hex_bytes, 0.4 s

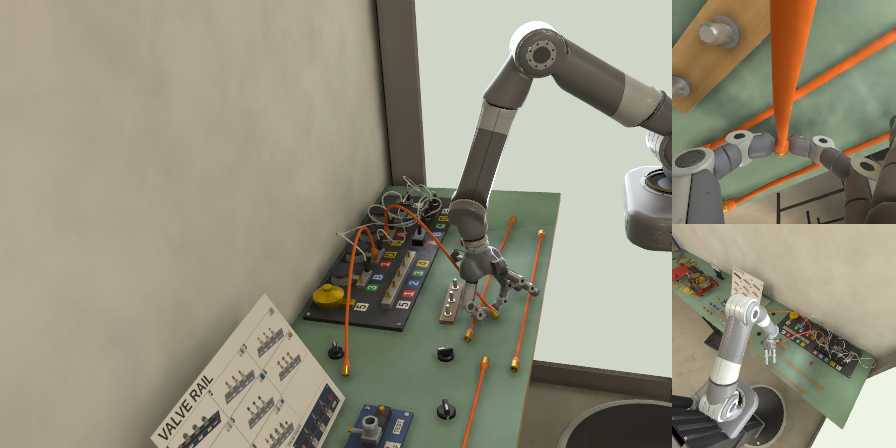R 271 1006 1389, 16 97 -17, 85 -5 52, 12, tips 0 -21 158, 30 120 161, 0 14 159, -30 120 161. Base. Camera 1019, -6 46 89, 99 12 0

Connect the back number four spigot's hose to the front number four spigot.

7D680972381680680BFFF8008FA75180078685380068F6CC800784855800800800
